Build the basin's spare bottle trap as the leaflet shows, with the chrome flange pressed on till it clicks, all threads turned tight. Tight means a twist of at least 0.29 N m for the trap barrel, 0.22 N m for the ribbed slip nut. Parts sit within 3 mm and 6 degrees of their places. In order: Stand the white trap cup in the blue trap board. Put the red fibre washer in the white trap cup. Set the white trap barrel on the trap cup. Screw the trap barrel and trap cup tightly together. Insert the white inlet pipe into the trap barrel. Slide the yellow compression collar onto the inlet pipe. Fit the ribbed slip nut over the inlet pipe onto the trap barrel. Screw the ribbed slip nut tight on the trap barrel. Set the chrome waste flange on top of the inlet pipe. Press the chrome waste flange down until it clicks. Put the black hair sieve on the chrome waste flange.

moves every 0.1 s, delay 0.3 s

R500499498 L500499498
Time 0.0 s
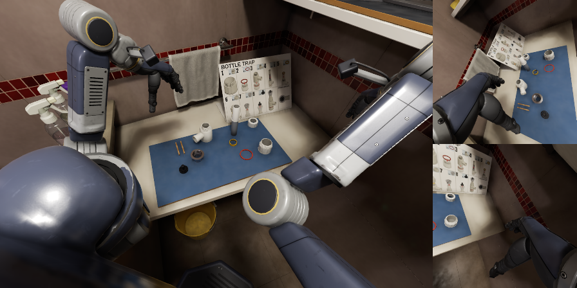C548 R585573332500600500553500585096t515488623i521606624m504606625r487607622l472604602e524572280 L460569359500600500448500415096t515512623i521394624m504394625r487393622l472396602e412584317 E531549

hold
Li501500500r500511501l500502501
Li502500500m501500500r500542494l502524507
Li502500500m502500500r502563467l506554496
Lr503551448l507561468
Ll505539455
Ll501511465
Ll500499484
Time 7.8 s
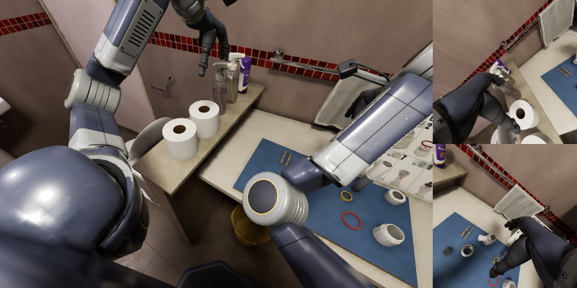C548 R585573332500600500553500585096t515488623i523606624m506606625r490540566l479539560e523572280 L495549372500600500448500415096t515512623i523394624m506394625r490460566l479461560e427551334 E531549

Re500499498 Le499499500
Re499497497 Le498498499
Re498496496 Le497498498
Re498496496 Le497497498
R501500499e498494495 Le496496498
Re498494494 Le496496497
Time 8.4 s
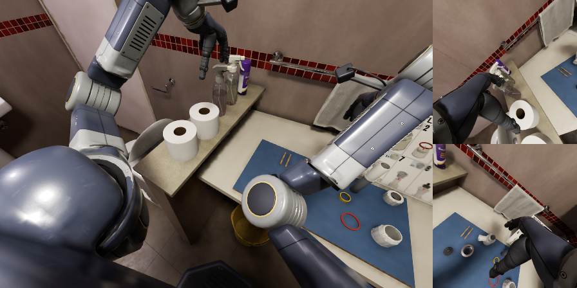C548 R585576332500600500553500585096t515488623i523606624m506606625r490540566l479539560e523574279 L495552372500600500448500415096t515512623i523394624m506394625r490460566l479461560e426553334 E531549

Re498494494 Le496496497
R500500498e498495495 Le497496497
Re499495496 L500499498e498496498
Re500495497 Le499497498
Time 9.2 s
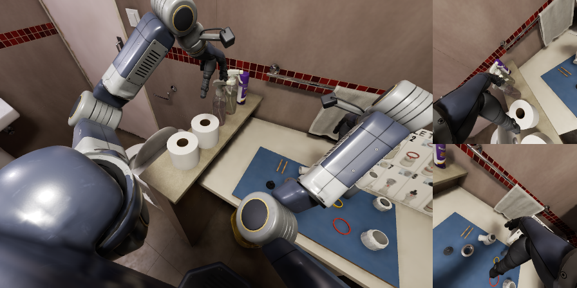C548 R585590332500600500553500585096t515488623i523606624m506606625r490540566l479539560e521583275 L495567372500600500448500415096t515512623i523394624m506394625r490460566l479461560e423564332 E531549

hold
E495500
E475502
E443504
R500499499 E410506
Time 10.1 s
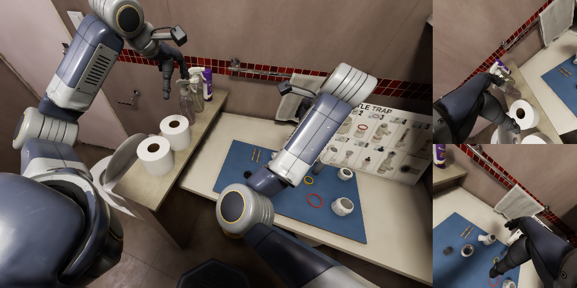C549 R555590352500600500528500596096t515488623i523606624m506606625r490540566l479539560e508583280 L458566367500600500472500404096t515512623i523394624m506394625r490460566l479461560e399563309 E516550

E445504
hold
hold
hold
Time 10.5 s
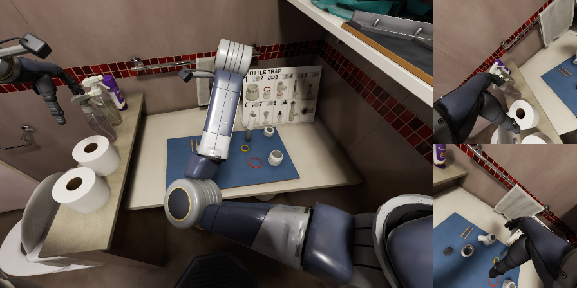C551 R493589366500600500482500598096t515488623i523606624m506606625r490540566l479539560e484582280 L400566335500600500518500402096t515512623i523394624m506394625r490460566l479461560e373563256 E489552

hold
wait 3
R502498500
R502493502502501501500
R501487505504501503500e504500506
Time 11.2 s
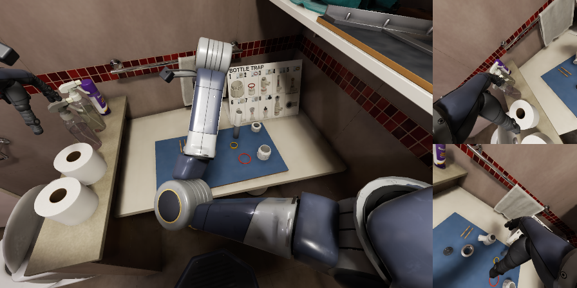C551 R485589365500600500476500597096t515488623i523606624m506606625r490540566l479539560e481582280 L394566329500600500524500403096t515512623i523394624m506394625r490460566l479461560e372563249 E486552

R501482508505502504500e507501511
R501477510506502505500e507501514
R501472511508502506500e508501517 L502500499
R500466512509502507500e511501520
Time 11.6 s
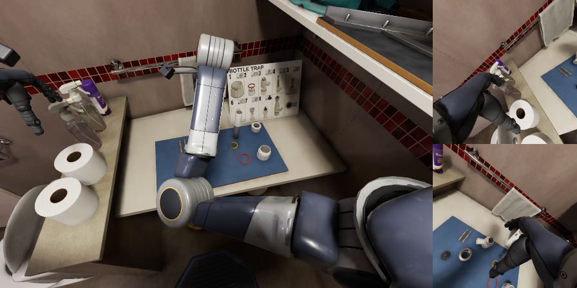C551 R485586368498600504477496597096t515488623i523606624m506606625r490540566l479539560e482583281 L394566329500600500524500403096t515512623i523394624m506394625r490460566l479461560e372563249 E486552

R499462511510502508500e513501521
R499460510511501508500e515501523
R498459508511501507500e518502525
R497460505511500507500e521501526
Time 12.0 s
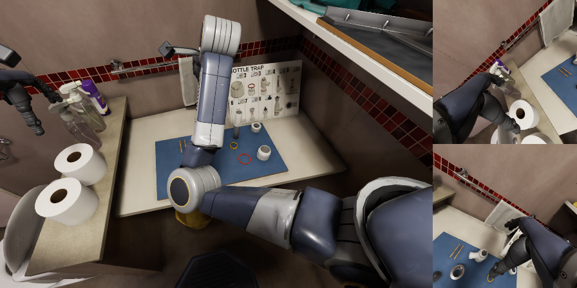C551 R484572374489598516482482597096t515488623i523606624m506606625r490540566l479539560e486583288 L394566329500600500524500403096t515512623i523394624m506394625r490460566l479461560e372563249 E486552

R495462502510498506500e524501526
R493466499509497505500e527501527
R491472497508497504500e529501526
R490480495506496502500e531500524
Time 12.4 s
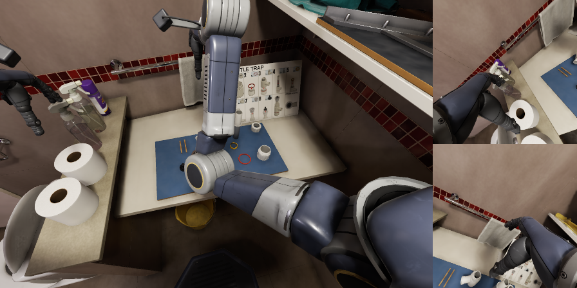C551 R482554378479592533485464592096t515488623i523606624m506606625r490540566l479539560e493584299 L394566329500600500524500403096t515512623i523394624m506394625r490460566l479461560e372563249 E486552

R489488493504495500500e534499523
R489497492502495499500e535499521
R490507492499495497500e536499519
R492516492497496496500e537498517
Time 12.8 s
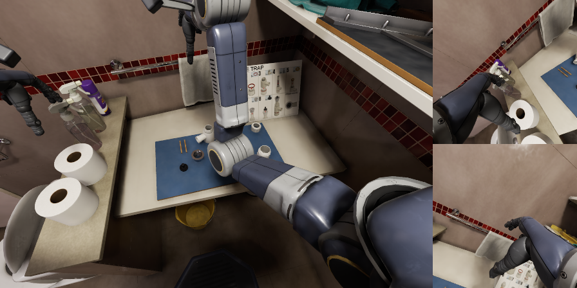C551 R477543377474587541482454587096t515488623i523606624m506606625r490540566l479539560e506584310 L394566329500600500524500403096t515512623i523394624m506394625r490460566l479461560e372563249 E486552

R495524493495497495500e537498514
R499530493492498494500e535498511
R503535494491499494500e535497509
R507539494490500494500e535497507
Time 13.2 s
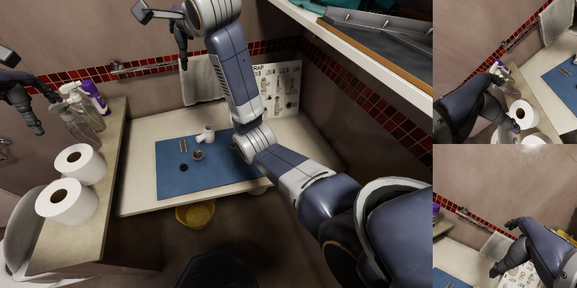C551 R472548373476590538474457586096t515488623i523606624m506606625r490540566l479539560e522583319 L394566329500600500524500403096t515512623i523394624m506394625r490460566l479461560e372563249 E486552

R510540494489501493500e532497505
R513540494489502493500e529496503
R515538494489503494500e527497501
R516534493490503495500e523497500
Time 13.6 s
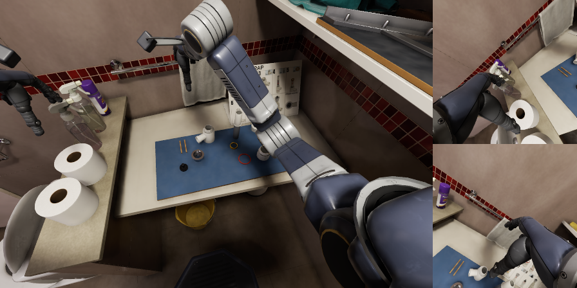C551 R474565371486596524470472591096t515488623i523606624m506606625r490540566l479539560e538582323 L394566329500600500524500403096t515512623i523394624m506394625r490460566l479461560e372563249 E486552

R516530493491503495500e519498500
R515525494492503496500e516497500
R512520496493503497500e512497500
R509514497495503498500e508499499
